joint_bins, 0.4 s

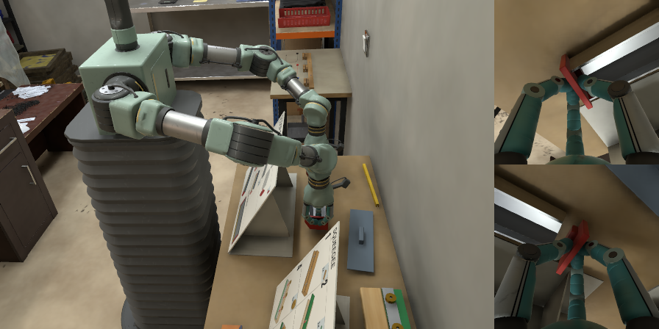R joints 87 24 -123 77 -100 62 -50, 561 -169 51, 2 5 -100, -9 -99 -5, 2, tips 0 -14 145, 4 5 145, -7 5 143. L joints 77 20 -105 68 -112 74 -63, 574 108 41, 1 -10 -99, -3 -99 10, 4, tips 0 10 146, 5 -9 144, -5 -9 143. Torso joints 491. Base. Camera 470 -1105 909, -10 82 -56, 99 7 -7

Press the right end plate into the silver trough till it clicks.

128 126 128 127 128 128 125 35 128 128 128 128 128 128 128 128 128 128 128 128 128 128 128 128 34 128 128 128 128 128 128 128 128 128 128 128 128 128
